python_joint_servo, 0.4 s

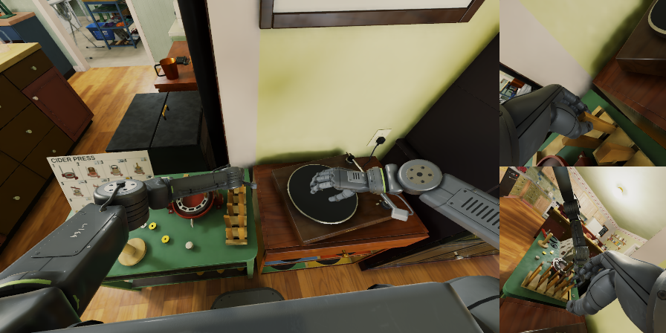R joints -35 73 19 126 120 -45 -64, 360 -240 341, 14 37 -92, 34 86 39, 49, tips 12 8 104, 17 69 105, 3 70 105, -11 70 102, -23 72 92. L joints 60 12 -99 70 26 -50 75, 563 -13 125, 0 0 -100, -98 20 0, 6, tips 13 -29 104, 20 -47 106, 6 -47 105, -8 -34 54, -18 -33 49. Torso joints 865. Base. Head -6 52. Camera 129 -10 788, 62 -6 -78, -10 -99 0
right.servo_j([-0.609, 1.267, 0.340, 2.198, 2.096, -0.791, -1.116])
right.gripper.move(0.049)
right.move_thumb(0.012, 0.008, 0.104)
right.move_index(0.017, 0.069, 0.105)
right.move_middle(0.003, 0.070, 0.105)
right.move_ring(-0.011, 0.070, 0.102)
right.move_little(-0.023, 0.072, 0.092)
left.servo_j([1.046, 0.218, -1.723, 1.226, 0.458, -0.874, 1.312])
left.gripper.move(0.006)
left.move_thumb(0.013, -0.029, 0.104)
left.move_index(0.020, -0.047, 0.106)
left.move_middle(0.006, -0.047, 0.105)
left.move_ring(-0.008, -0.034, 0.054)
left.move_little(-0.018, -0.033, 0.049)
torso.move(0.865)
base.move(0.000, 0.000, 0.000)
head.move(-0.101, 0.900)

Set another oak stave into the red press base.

right.gripper.move(0.048)
right.move_thumb(0.013, 0.008, 0.104)
left.servo_j([1.198, 0.168, -1.716, 0.934, 0.946, -0.771, 0.751])
left.gripper.move(0.000)
left.move_thumb(0.014, -0.042, 0.100)
left.move_index(0.019, -0.040, 0.104)
left.move_middle(0.005, -0.040, 0.102)
left.move_ring(-0.008, -0.034, 0.051)
left.move_little(-0.018, -0.033, 0.045)
